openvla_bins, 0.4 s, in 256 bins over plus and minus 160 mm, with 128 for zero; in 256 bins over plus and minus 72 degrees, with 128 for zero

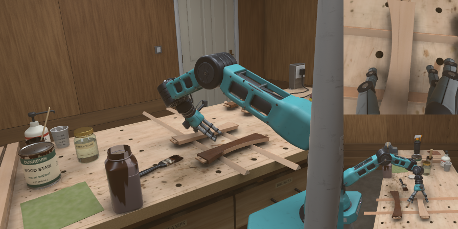R 140 81 1165, 53 69 49, 56 14 -81, 103, tips 0 -58 124, 19 82 111, 0 59 125, -19 85 110. Camera 456, -9 -95 -29

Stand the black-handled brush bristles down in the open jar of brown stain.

128 126 127 128 128 128 251 128 131 128 128 128 128 128 123 128 128 129 127
